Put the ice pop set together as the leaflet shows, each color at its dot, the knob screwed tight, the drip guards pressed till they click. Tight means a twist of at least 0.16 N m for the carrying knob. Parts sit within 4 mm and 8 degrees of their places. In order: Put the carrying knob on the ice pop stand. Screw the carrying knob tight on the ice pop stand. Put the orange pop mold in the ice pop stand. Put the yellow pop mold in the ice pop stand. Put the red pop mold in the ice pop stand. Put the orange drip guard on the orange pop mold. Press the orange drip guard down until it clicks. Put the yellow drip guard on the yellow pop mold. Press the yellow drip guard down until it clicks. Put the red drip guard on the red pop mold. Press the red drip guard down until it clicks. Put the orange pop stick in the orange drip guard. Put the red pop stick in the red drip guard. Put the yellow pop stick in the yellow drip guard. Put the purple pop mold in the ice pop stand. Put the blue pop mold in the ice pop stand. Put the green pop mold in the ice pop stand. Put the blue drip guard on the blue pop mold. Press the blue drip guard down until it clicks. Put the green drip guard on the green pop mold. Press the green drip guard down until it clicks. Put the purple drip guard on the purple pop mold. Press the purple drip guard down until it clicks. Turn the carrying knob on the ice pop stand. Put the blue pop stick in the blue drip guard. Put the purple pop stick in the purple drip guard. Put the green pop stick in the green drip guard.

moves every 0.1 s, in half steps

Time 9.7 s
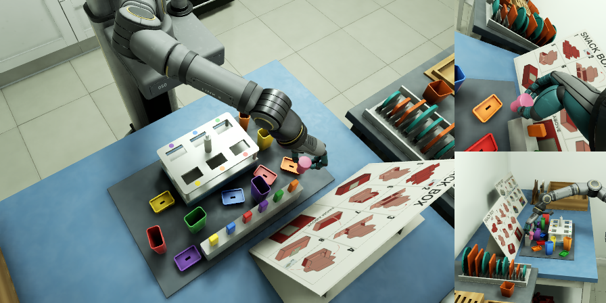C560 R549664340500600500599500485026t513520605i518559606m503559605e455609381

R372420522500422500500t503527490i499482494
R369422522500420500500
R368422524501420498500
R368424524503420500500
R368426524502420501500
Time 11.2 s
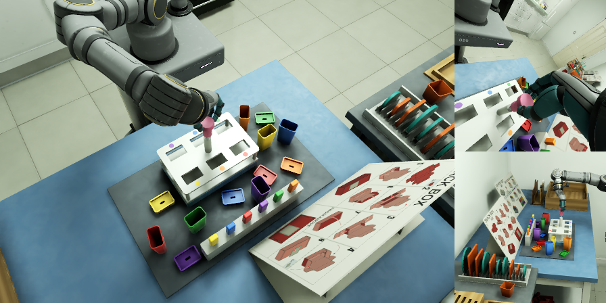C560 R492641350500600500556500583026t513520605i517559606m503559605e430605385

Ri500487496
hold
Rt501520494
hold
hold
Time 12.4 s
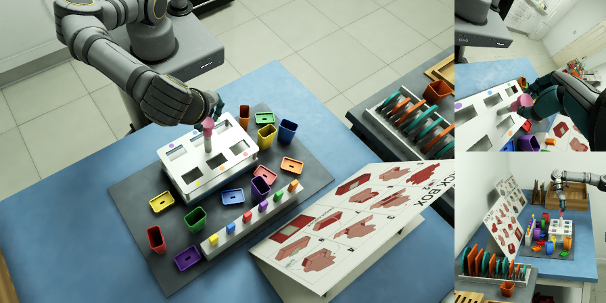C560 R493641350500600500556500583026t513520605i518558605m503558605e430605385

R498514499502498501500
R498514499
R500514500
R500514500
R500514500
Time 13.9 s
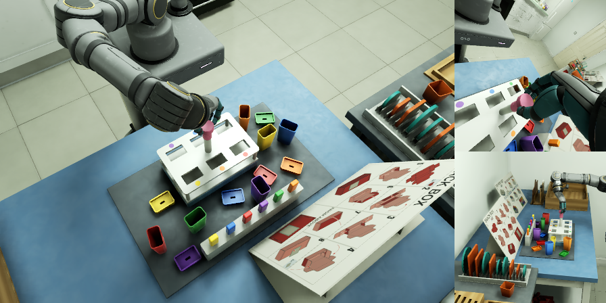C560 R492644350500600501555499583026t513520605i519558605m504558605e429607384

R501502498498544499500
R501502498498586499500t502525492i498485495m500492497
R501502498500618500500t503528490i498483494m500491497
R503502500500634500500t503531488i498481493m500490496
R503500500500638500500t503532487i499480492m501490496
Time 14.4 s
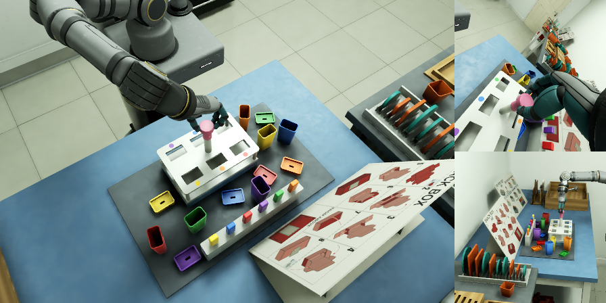C560 R493644350499600500594501534025t514520605i517558605m503558604e417601393

R503502500501640498500
R501502498501640498500i500480493
R501500498500640497500
R501500498498640499500
R501500498498636499500
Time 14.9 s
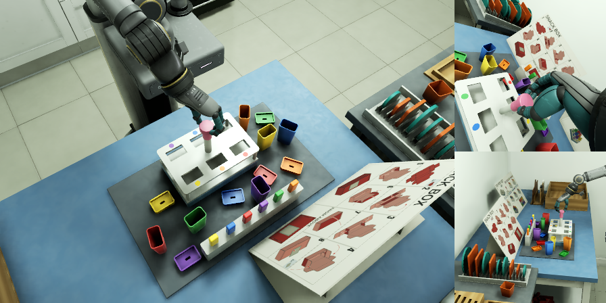C560 R493644350499600500581501441025t513520605i518558605m504558605e420578418

R501502498500610497500
R500504497501580498500
R500504497501554498500
R500504497502544501500
R500504497500540500500
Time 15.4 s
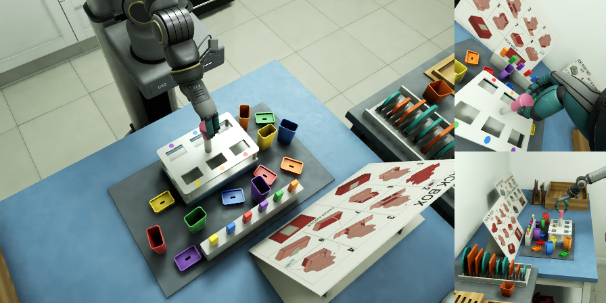C560 R493644350500600500542500409025t512521604i518558605m504558605e441567434

R500502497500540500500
R500502497500540500500
R500502497502562501500
R500504497502590501500
R500504497500616500500
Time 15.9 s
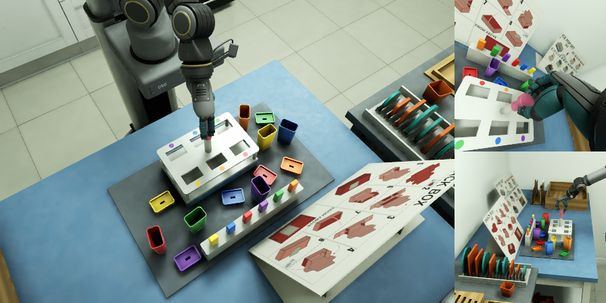C560 R493644350500600501501501400025t512521604i518558605m504559605e448567435

R500504497499632502500
R498502496499638502500t505531487
R497502498499642502500e620532462
R497502498499642502500
R497504498499642502500
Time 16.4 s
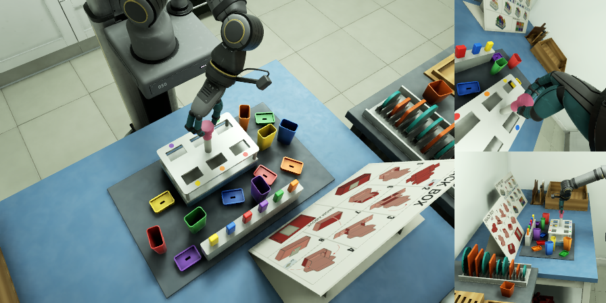C560 R493644349501600500419501441025t513520604i518558605m504558604e469571430

R498504499500640503500
R498504499502638501500
R500502500502608501500
R500502500502566501500
hold
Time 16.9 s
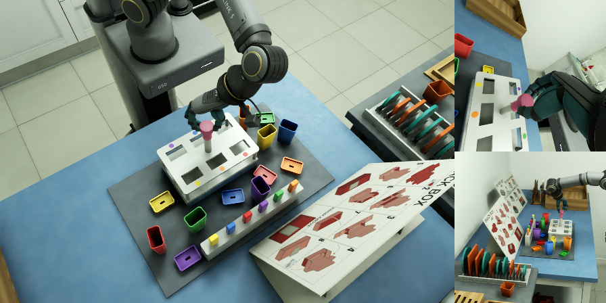C560 R493644349500600500401500513025t513520604i518558605m504558604e485583418

hold
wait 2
R498500499
hold
Rt506532488
hold
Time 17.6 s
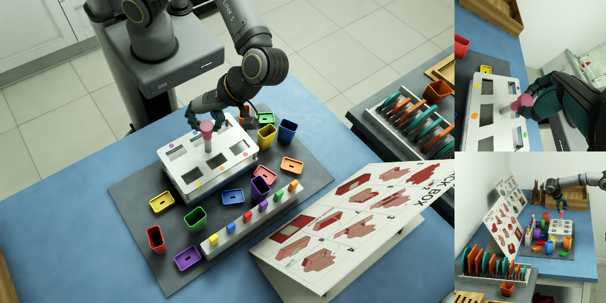C560 R493644349500600500401500515025t513520604i518558605m504558604e485584417

Rt504525492i499485495m500492498
R500502500500498500500t501509498i499495499m500497499
R500502500500496500500t499500500i500501500m500501500
R500502500500494500500t499499500i500501500m500502500
R500502500501484498500t499499500i500502500m500502500
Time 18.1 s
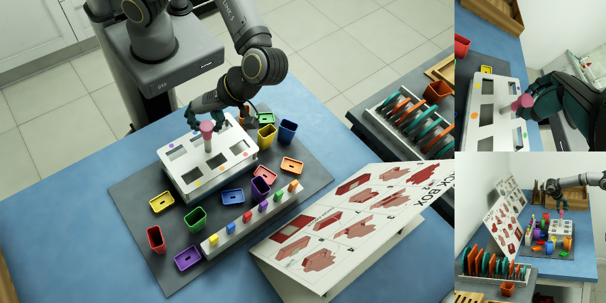C560 R493644349500600500401500514029t513518605i518559605m504559604e485584417

R500498500501448498500t500499500i500502500m500503500
R500496500501404498500t500494499i500506500m500506500
R502496501500372500500t499493499i500507500m500507500
R502498501500356500500i500504500m500504501
R503498502500350500500t500498500
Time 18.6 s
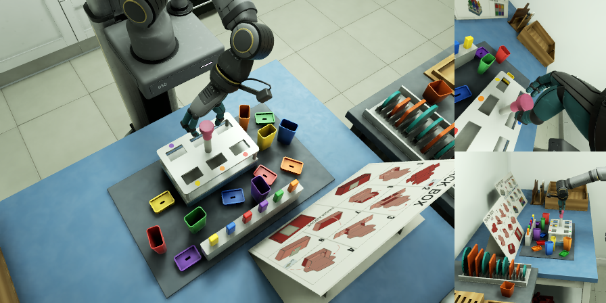C560 R492644349500600501416500446043t513511604i518566605m503567605e475574427

R503500502500348500500t500501500
R503500502498348499500
R503500502498352499500
R503500502500360497500
R502498501498368499500e416496510
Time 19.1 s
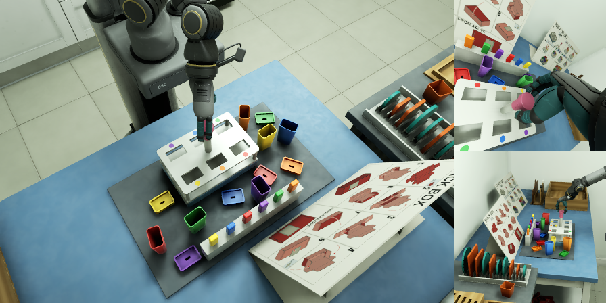C560 R493645350500600502503502400041t513512604i518566605m503566605e451567435

R500494497497378498500e417504488
R498494496496384499500e400514461
R498498496497388500500
R497502498499382502500
R498508499502368501500
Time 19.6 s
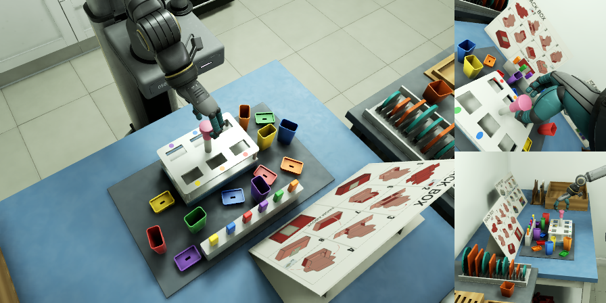C560 R493643350500600500575500433041t513512604i518566605m503566605e430570427

R498510499502358501500
R497510498500352500500
R497510498500350500500
R497506498501348498500t500501501i500499500m500499500
R498506499501348498500t500505501i500495500m500495500
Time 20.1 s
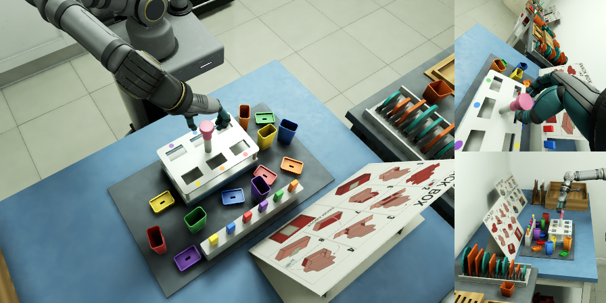C560 R493644350500600500596500529040t513513604i518565605m503566605e415595399

R498504499501350498500
R500502500500380500500t500505500i500495500m500495500
R500500500500422500500t500505500i500495500m500495500
R499498502499460502500t500505500i500495500m500495500
R499498502499480502500t500500499i499500500m500495500
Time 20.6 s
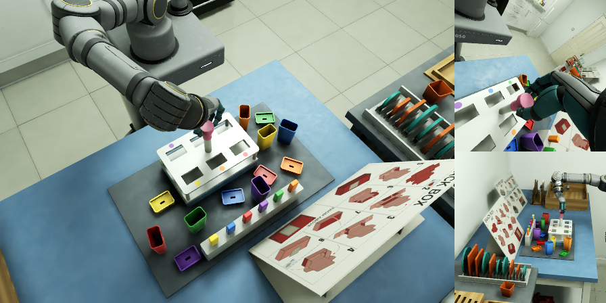C560 R493645350501600500558500582029t513518605i518560606m503559606e428606385

R500498500t500504499i499498499m500499499
Rt501517496i499490498m500495498
R498498499t502526492i500484495m500493497
Ri500485496
Ri499484495m501492497
Rt501524492m501491497
Rt501525492i499483495
Rt502525491
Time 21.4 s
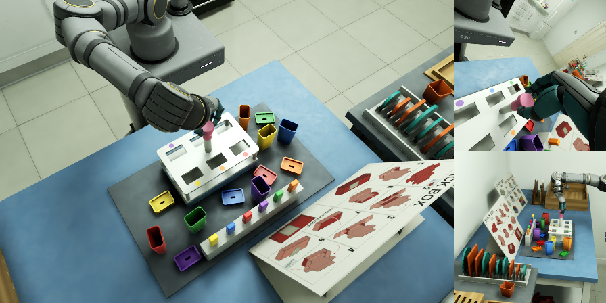C560 R492645350500600500556500583026t513520604i518559605m503558605e429606384

Rt502526491
Ri499482495
R499496502t502527490i499482494m501490496
Ri499481494
Rt502528489
Rt503531488i499479493m500489496
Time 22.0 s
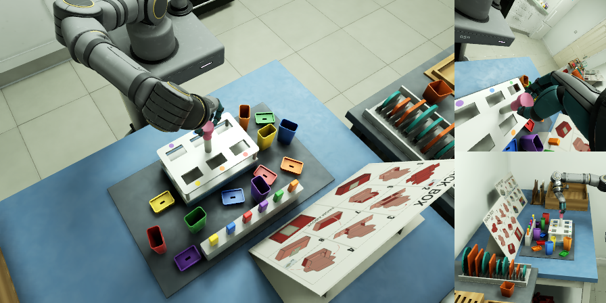C560 R492645350500600500556500583025t513520604i519558605m504558605e429606385

hold
R499498502500512500500
R499498502500550500500t504531487m501489496
R500498500500592500500
R500498500500622500500
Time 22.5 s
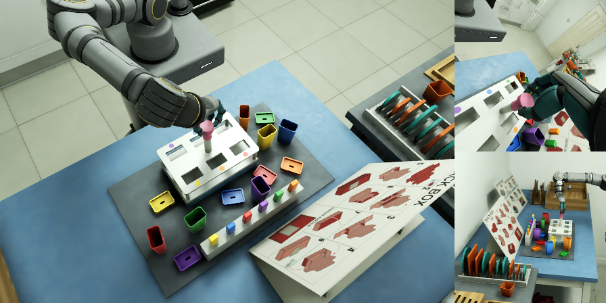C560 R492645350500600500572501570025t511520604i520558605m503558605e424604387

R502498501501636498500
R502498501501640498500
R502498501501640498500
R502498501500640497500t507531487i496480492
R502498501500642497500
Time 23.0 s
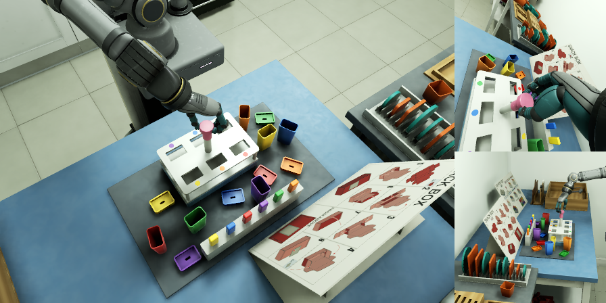C560 R493644350499600500598501482025t511520604i520558605m503558605e414587408

R502496501498642499500
R501496498498638499500
R501500498500632500500e662426615
R501504498500624500500
R501506498501624498500
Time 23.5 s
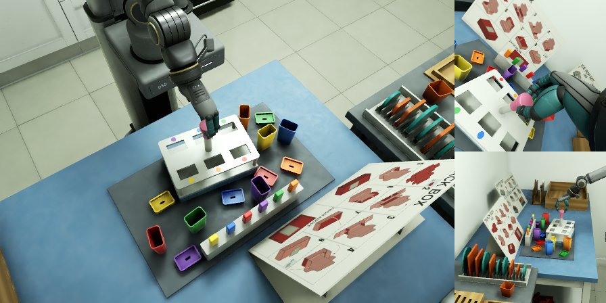C560 R493644350499600500544501410025t515520604i516559605m503557605e440567434

R501502496501628498500
R499500494500634500500t502531487
R499500494497638500500
R499500494496640502500
R499500494498640503500e619534464
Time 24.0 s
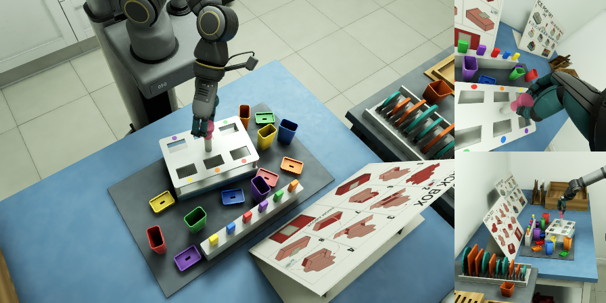C560 R493645350501600501456501410025t514519604i516558605m503556605e460568433

R498498496499642502500
R498500496499642502500
R498500496500642500500
R498500496500640500500
R500500497502608501500
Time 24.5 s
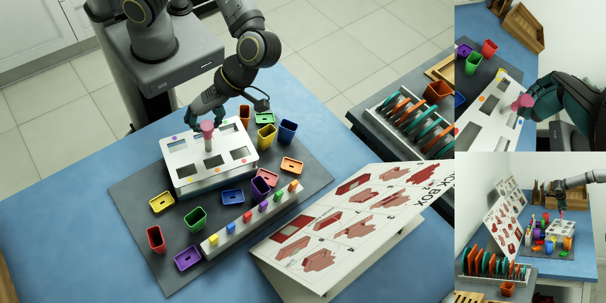C560 R493645350501600500401501486025t512519604i516557605m503557605e481579422

R500500497502566501500
hold
hold
R500498497
hold
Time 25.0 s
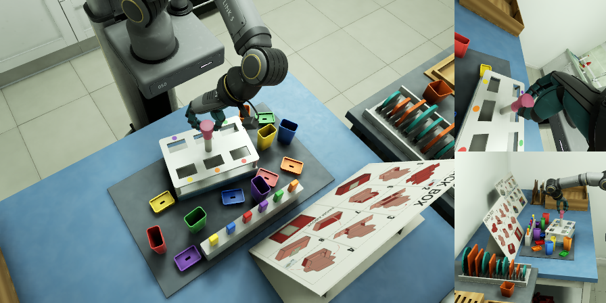C560 R493645350500600500401500515026t511519604i516557605m503557605e485584417

R500500497
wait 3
R500498497500498500500t503525492i501485495m501492497
R500498497500496500500t501509498i500495499m500497499
R500498497500494500500t500499500i500501500m500501500
R500498497500484500500t500499500i499501500m500501500
R500496497500448500500t500498500i499502500m500502500
R501494498500404500500t500498500i500502500m500502500
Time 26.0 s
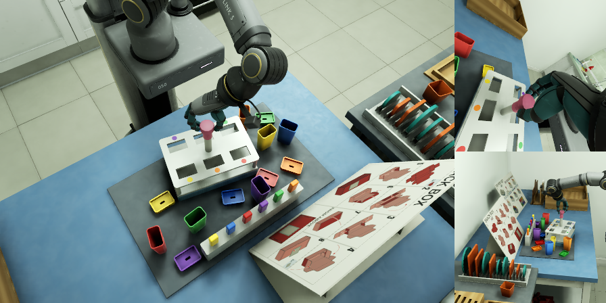C560 R493645349500600500400500506030t511517604i516559605m503559605e484582419

R500494500500372500500t501494500i500506500m500505500
R500496503500356500500t501493500i501507500m501507500
R500498503501350498500t501496500i501504500m501505500
R503500502501348498500t501499500i501502500
R503500502501348498500t501502500
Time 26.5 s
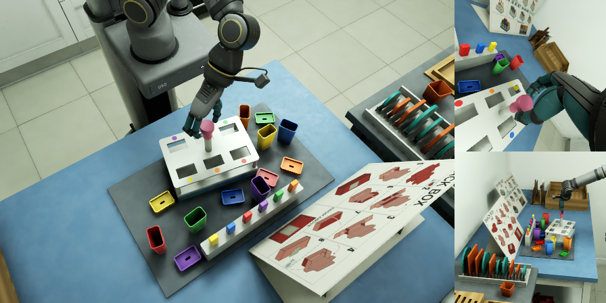C560 R492644349500600501437501422043t512511604i517566605m503566605e465569431

R503500502498350499500i501500500
R502498504498360499500
R502498501498368499500e414496509
R501496498497378498500
R500496497497382498500e407514461
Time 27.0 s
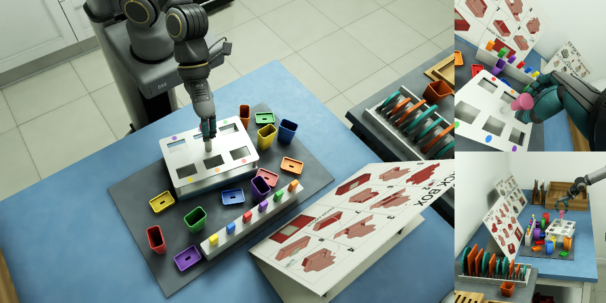C560 R493644350500600502529502404041t513512604i518566605m503566605e445567435

R496496495496386499500
R495500496497378500500
R497506498500366500500
R498510499502356501500
R498512499502350501500
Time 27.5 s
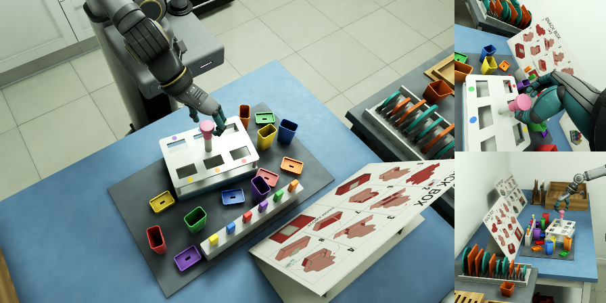C560 R493643350500600500592500460041t513512604i518566605m503566605e419579417

R498510499500348500500
R498506499500348500500t500502500i500499500m500499500
R498504499500350500500t500505500i500495500m500495500
R498504499500352500500
R498502499500384500500t500504500m500495500
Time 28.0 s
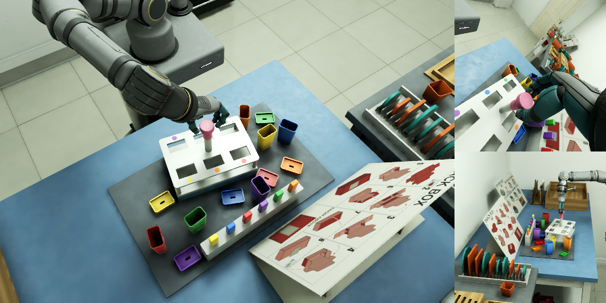C560 R492644350500600500581500559034t513516604i518562605m504563605e421601390

R498500499502426501500t500504500i500496500m500495500
R497498500502462501500t500504500i500501500m500495500
R497498500500482500500t500504500m500501500
Rt500499500i500499500m500499500
Rt500509498i500492499m500496499
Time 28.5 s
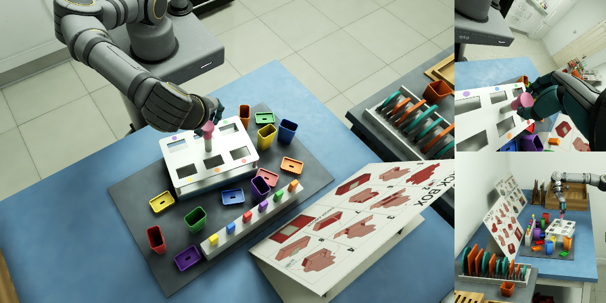C560 R492645350500600500556500583030t513519605i518563605m503561606e429605385

Rt502520494i499485497m500490497
Rt503531488i499479494m501488496
Rt502524491i499484495m501490496
Rt501520493i500486496m501492497
R500500500500516500500t501519494
R500500500500556500500
R500500500500596500500t502521493
